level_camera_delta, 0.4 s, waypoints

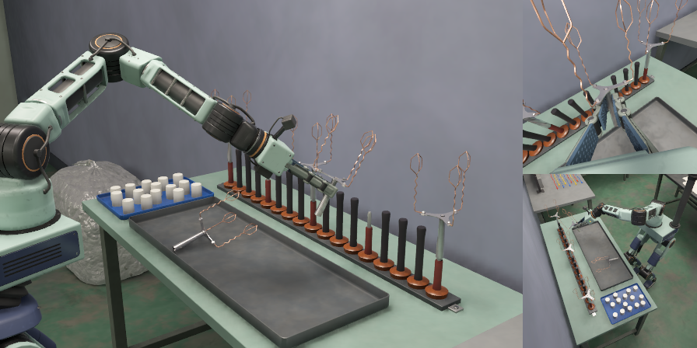R 135 481 1326, 80 59 15, 20 -3 -98, 13. Base. Camera 696, -1 32 95, 100 2 0

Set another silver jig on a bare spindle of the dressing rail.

R586469543504531452487 B500500500
